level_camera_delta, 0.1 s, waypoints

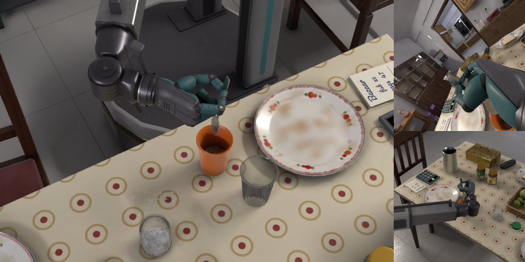R 56 981 756, 92 9 39, 39 0 -92, 0, tips 18 37 104, 19 57 104, 7 33 70, -8 29 65, -17 31 57. Camera 1243, 0 83 56, 100 0 0

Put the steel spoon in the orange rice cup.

R500500500499500501501t500505497i501494497m500500500r499500499l501500501
